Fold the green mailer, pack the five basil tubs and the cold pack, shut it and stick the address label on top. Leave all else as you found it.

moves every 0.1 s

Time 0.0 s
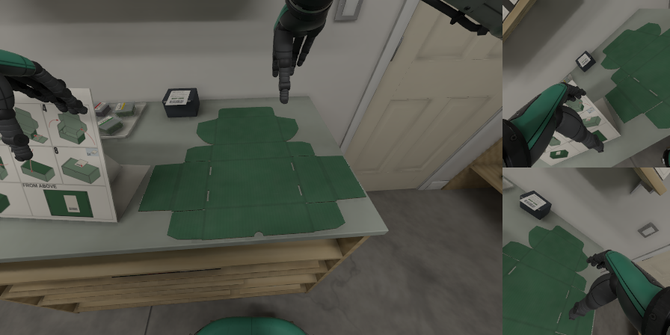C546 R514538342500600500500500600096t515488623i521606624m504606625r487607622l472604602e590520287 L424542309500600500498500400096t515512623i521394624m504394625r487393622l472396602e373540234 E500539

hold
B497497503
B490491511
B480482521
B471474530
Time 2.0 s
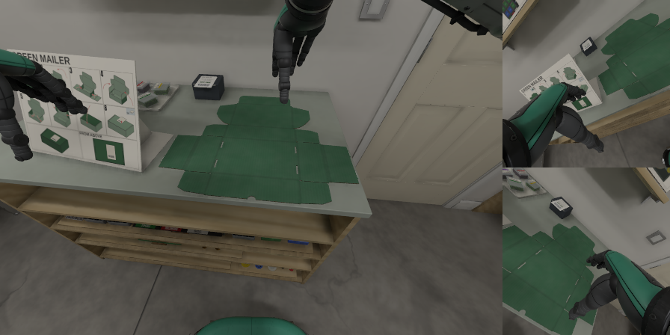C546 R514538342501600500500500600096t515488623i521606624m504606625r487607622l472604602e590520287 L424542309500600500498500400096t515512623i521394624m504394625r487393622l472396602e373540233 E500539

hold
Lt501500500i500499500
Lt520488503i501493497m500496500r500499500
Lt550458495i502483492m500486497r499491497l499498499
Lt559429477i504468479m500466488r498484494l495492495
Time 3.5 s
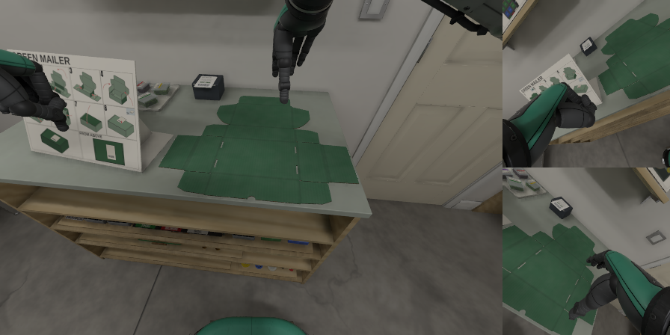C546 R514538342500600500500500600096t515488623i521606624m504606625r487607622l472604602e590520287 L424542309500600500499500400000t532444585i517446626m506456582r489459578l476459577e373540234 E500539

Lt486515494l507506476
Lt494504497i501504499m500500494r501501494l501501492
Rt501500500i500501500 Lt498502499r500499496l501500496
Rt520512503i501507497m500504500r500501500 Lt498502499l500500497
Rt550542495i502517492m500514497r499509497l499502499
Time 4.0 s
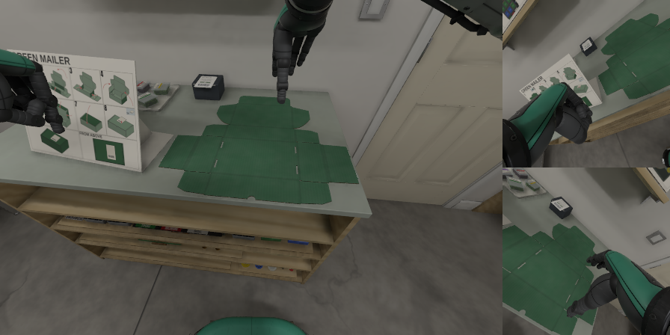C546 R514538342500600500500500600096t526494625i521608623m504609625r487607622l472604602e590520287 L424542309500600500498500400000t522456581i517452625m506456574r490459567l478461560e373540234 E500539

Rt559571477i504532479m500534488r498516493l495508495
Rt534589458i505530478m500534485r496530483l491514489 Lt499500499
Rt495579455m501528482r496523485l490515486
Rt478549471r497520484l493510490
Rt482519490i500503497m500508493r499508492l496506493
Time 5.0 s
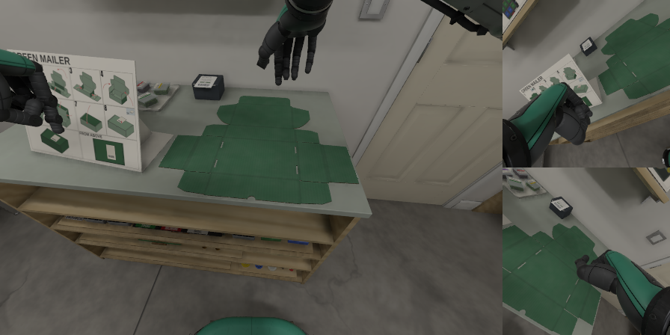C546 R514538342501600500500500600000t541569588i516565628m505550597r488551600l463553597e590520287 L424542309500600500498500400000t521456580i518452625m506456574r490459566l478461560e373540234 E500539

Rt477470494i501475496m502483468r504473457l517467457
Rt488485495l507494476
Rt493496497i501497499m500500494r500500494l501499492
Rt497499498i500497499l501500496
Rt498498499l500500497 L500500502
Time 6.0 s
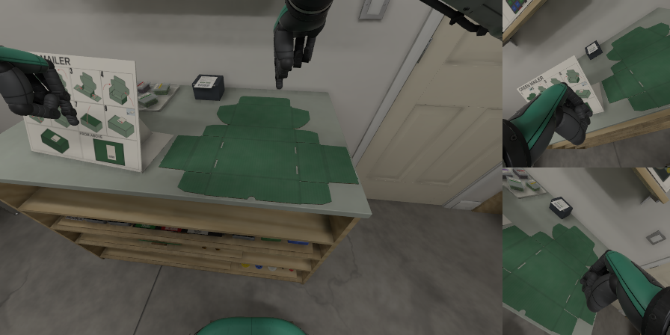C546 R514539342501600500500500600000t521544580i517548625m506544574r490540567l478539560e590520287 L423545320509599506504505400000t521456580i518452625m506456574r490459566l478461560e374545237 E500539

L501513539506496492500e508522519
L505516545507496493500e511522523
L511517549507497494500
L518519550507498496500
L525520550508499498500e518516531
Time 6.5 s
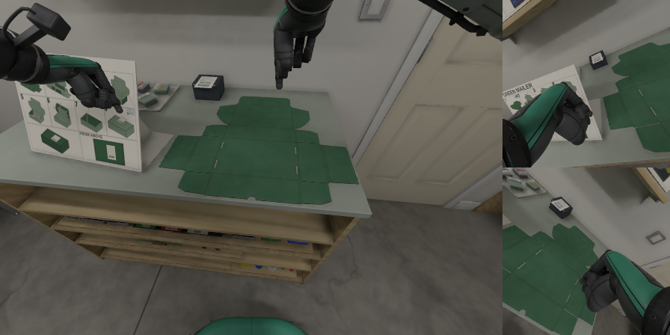C546 R514539342501600500500500600000t521544580i517548625m506544574r490540567l478539560e590520288 L428554344520597517510515402000t521456580i518452625m506456574r490459566l478461560e380556250 E500539

L531519550509501500500e519510532
L537516547509502503500e520506532
L541514543510503505500e522503533
L544510538510505507500e521499530
L543508532510506508500e521497528
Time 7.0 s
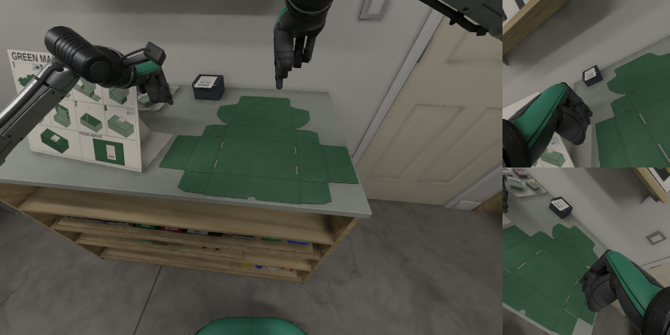C546 R514539342501600500500500600000t521544580i517548625m506544574r490540567l478539560e590520287 L448561368514594530502530405000t521456580i518452625m506456574r490459566l478461560e391558267 E500539

L540504527510505508500e519495524
L535503521509505508500e517494520
L529501516508505507500e514494516
L522500511506504505500e510495511
L514500507504502503500e506497507
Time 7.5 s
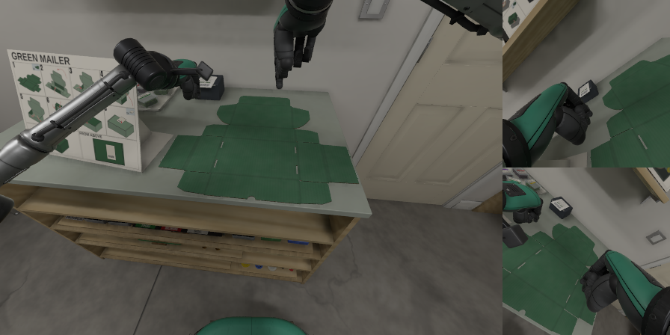C546 R514538342501600500500500600000t521544580i517548625m506544574r490540567l478539560e590520287 L463562377505591541491541409000t521456580i518452625m506456574r490459566l478461560e400555278 E500539

L506500503502501502500
hold
L500499500
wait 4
R498501499499500502500
R494502498498501506500
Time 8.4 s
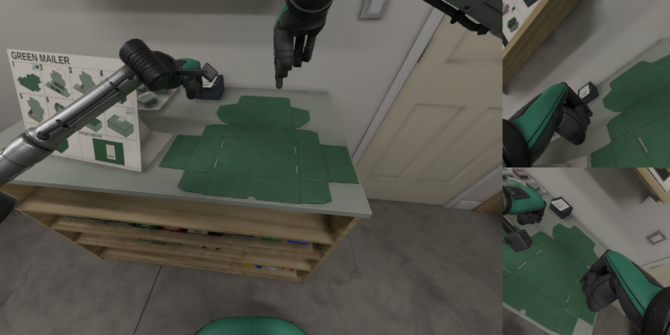C546 R514538341500600499500501600000t521544580i517548625m506544574r490540567l478539560e590520287 L464562378505591542490542410000t521456580i518452625m506456574r490459566l478461560e401554279 E500539

R489504497497502511500e503504499
R483506496494503516500e505504498
R478507493491504522500e506508498
R473506491488506528500e507512498 L500500499
R469501489485508533500e508513497
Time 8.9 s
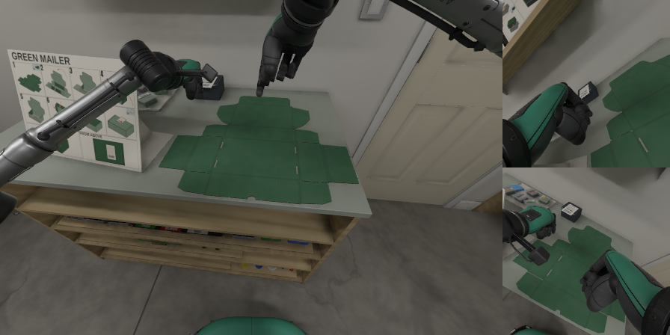C546 R503541338467594488504514599000t521544580i517548625m506544574r490540567l478539560e592524287 L464562378505591542490542410000t521456580i518452625m506456574r490459566l478461560e401554279 E500539

R467496487480511537500e508515497
R467489486475513541500e509517496
R469481488470516545500e511518494
R475471493464519548500e513518492
R483464499457520550500e513520491
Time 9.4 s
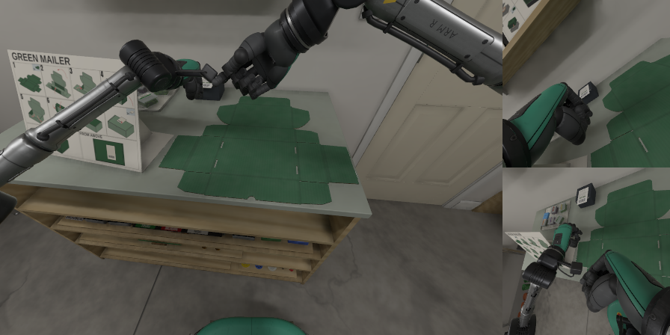C546 R484532332410534473499562579000t521544580i517548625m506544574r490540567l478539560e597532284 L463562378505591542490542410000t521456580i518452625m506456574r490459566l478461560e400554278 E500539

R494458507452521551500e513521490
R507456517447521552500e513520489
R520460528442520553500e514520487
R534468538439519554500
R546478545438518555500
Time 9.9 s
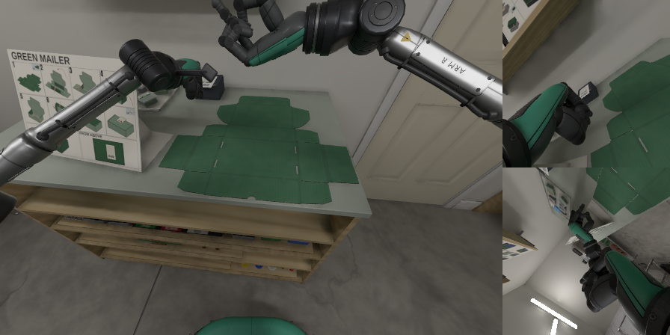C546 R490508345423442527441581508000t521544580i517548625m506544574r490540567l478539560e604542278 L463562378505591542490542410000t521456580i518452625m506456574r490459566l478461560e400554279 E500539

R556493549438517555500
R564508550439516556500
R568524548442516557500
R568538542445517557500e510516483
R567548533450518555500e510513483
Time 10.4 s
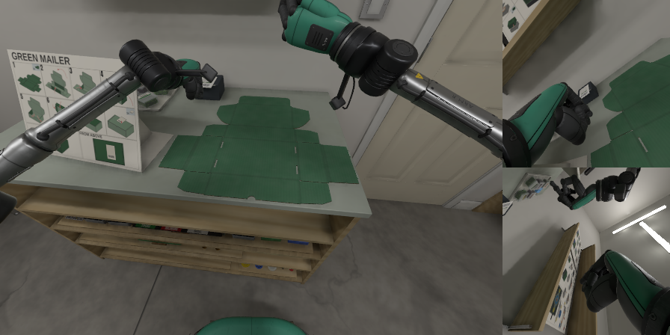C546 R525516373495475597402483491000t521544580i517548625m506544574r490540567l478539560e610550270 L463562378505591542490542410000t521456580i518452625m506456574r490459566l478461560e400555279 E500539

R563554523455519553500e510511484
R558560514459520550500e509510485
R552560506463521546500e508507486
R546558498468522541500e507505486
R539554492472522535500e506504488
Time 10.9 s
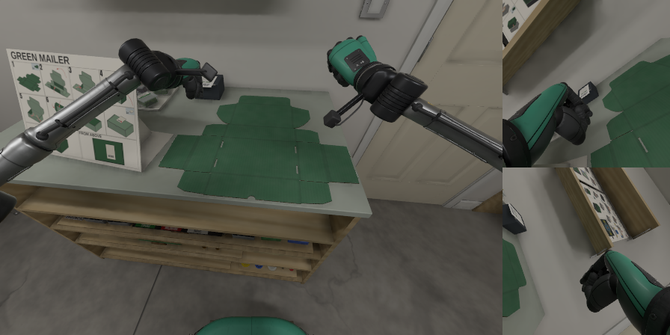C546 R555549379515553583454429554000t521544580i517548625m506544574r490540567l478539560e615554262 L463562378505591542490542410000t521456580i518452625m506456574r490459566l478461560e400554278 E500539

R532547488476521530500e505503490
R526540487480519525500e504503492
R521533488485516519500e503502493
R516525490488512514500
R510516492492509509500
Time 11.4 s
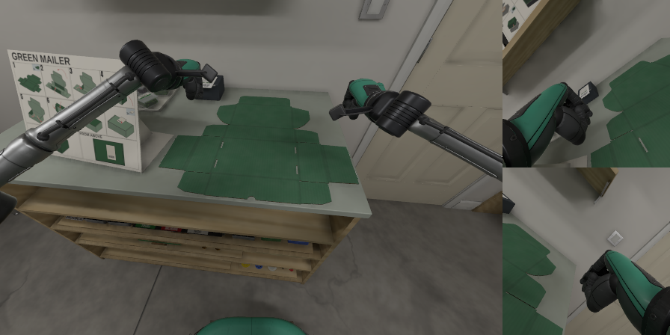C546 R568570372507582556503443582000t521544580i517548625m506544574r490540567l478539560e617556258 L463562378505591542490542410000t521456580i518452625m506456574r490459566l478461560e400555279 E500539

R505509495496505505500
hold
hold
hold
hold
R500503500 L495507502501500500500
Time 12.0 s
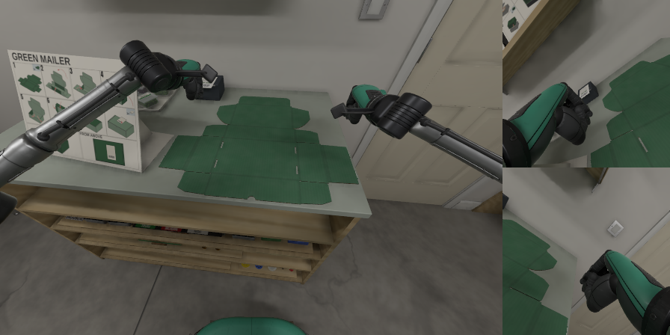C546 R569573371506585553509447584000t521544580i517548625m506544574r490540567l478539560e617556257 L463562378505591542490542410000t521456580i518452625m506456574r490459566l478461560e400555279 E500539

R500509499 L488516504503500500500
R500516499499500500500 L478528506504500499500
R500521499 L472537508505500499500
R499524500 L469542510506500499500
R499524500 L470541509506500499500
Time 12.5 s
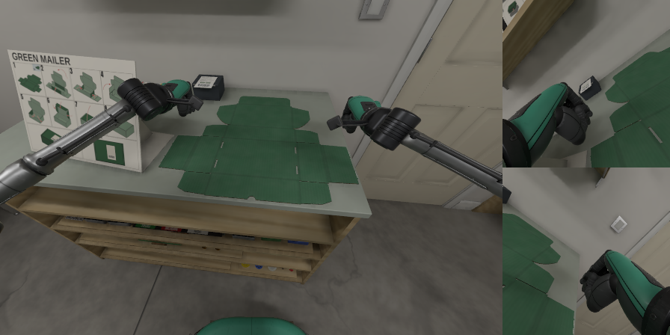C546 R569581371506585552509447585000t521544580i517548625m506544574r490540567l478539560e616559256 L452577382506587548490549413000t521456580i518452625m506456574r490459566l478461560e396560271 E500539

R500519499 L476532507505500500500
R501513499 L483522505503500500500
L492511502502500500500
hold
hold
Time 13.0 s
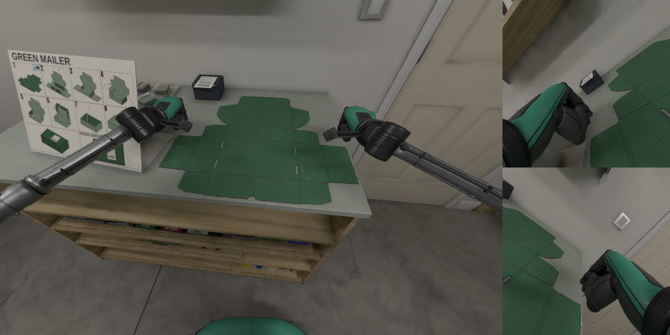C546 R569587371506585552509447585000t521544580i517548625m506544574r490540567l478539560e616561256 L445588385506585553491553416000t521456580i518452625m506456574r490459566l478461560e394564267 E500539

L500499500
R500501500 L500500501
R500505503 L500505503
R501511507 L501510506
R501518511e494506507 L502518511
R501522513e492507508 L502522513e511506508
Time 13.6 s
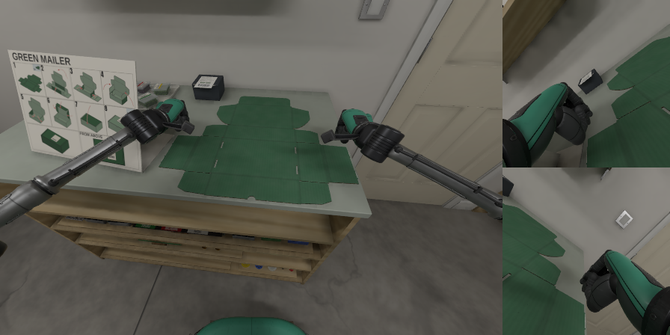C546 R569592374506585552509448585000t521544580i517548625m506544574r490540567l478539560e614563257 L445591388506585553491553416000t521456580i518452625m506456574r490459566l478461560e396566268 E500539

R501522511 L501523511
R501519506 L500519507
R500515501 L501515502
R501509500 L500509500
R500504500 L500504499
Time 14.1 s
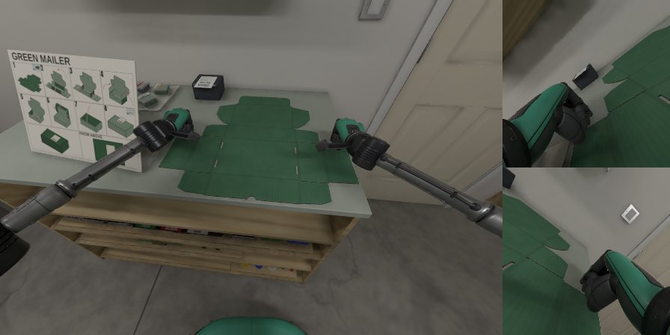C546 R569601377506585552509447585000t521544580i517548625m506544574r490540567l478539560e611566258 L445601391506585553491553416000t521456580i518452625m506456574r490459566l478461560e400569270 E500539

hold
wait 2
R500500499 L500500500
R500502500 L500502500
R500503500 L500503500
R500504500 L500504500
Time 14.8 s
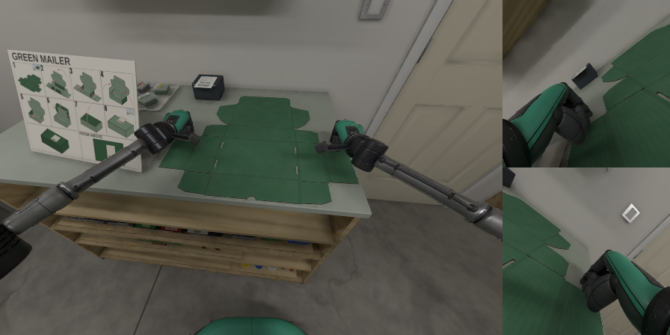C546 R569602377506585552509447585000t521544580i517548625m506544574r490540567l478539560e611567258 L445602391506585553491553416000t521456580i518452625m506456574r490459566l478461560e400570270 E500539

R500504500 L500504500
R500504500 L500504499
R500503499 L500503499
R500503499 L500503500
R500504500 L500505500
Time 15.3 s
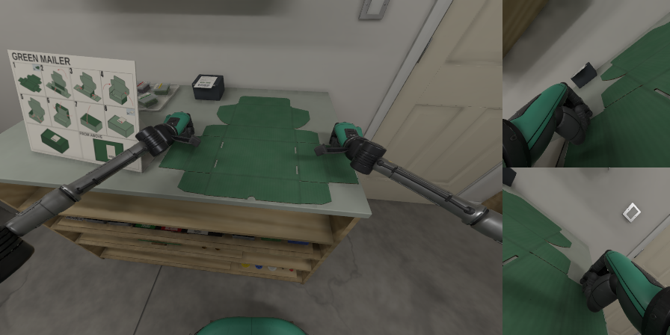C546 R569604377506585552509447584000t521544580i517548625m506544574r490540567l478539560e611568258 L445604391506584553491554416000t521456580i517452625m506456574r490459566l478461560e401571270 E500539

R500499500 L500499500
Ri500499500 L500499500i499501500
hold
hold
Li500501500
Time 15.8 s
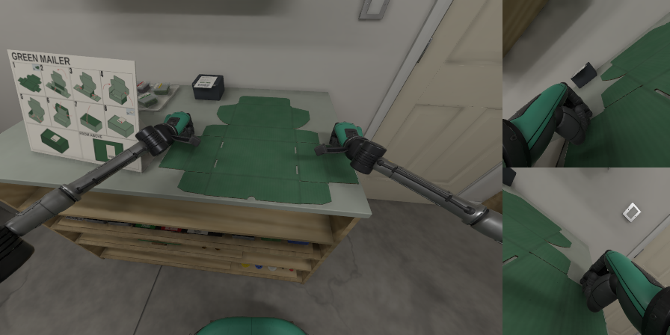C546 R569604377506585552509447585000t521544580i517548625m506544574r490540567l478539560e611568258 L445603391506585553491553416000t521456580i517452625m506456574r490459566l478461560e401570269 E500539

R500500500 Li500502499
Li500501500
L500501500
R500501500
R500501500500500499500i500499500 L499502499
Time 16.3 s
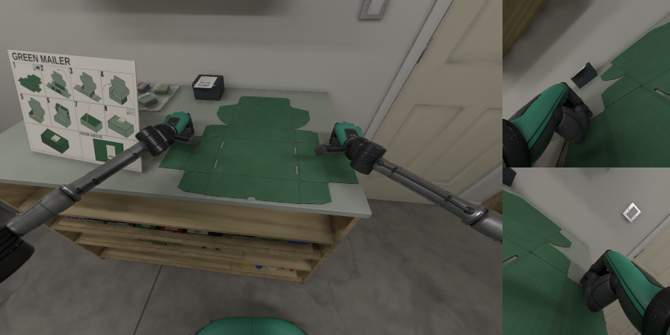C546 R569604377506585552509447584000t521544580i517548625m506544574r490540567l478539560e611568258 L445604391506585553491553416000t521456580i517453624m506456574r490459566l478461560e401571270 E500539

R500501499 L499502498
R500501495 L499501495
R500501491 L499502492499500500500
R500501487499501500500 L499502488498499500500
R501502483497503501500 L501502483496497500500
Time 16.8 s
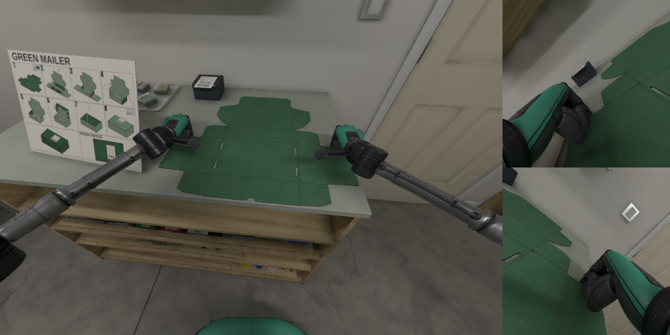C546 R569604374507585552509447585000t521544580i517548625m506544574r490540567l478539560e612567256 L445604388506585552491553415000t521456580i517451625m506456574r490459566l478461560e399571267 E500539

R503501477494506502500 L504502476494494500500
R505501470492508502500 L506502469491492500500
R506501466490509502500 L508501465490491500500
R507501464489510502500 L508501464489490500500
R507501464489510502500 L508501463489490500500i500503499
